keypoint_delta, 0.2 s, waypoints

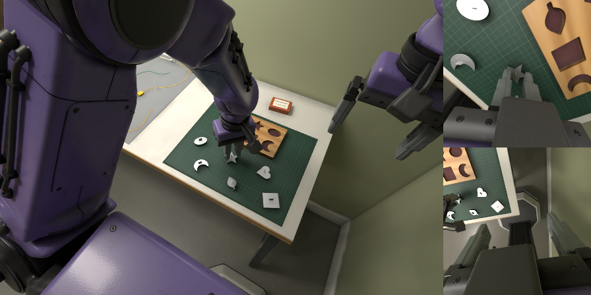R 234 284 221, 0 100 0, 87 0 -50, 94. L 30 524 351, 0 100 0, 96 0 30, 21. Camera 564, 0 82 57, 100 0 0

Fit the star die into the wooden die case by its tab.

R500500500 L499509499496500499505500501
